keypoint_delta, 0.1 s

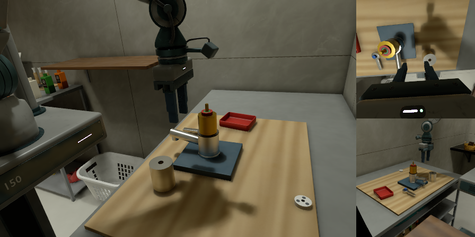R -19 206 501, 0 100 0, -41 0 -91, 46. Base. Camera 392, -4 40 91, 100 10 0

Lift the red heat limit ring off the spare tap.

R532482524500500501500500501 B500500500
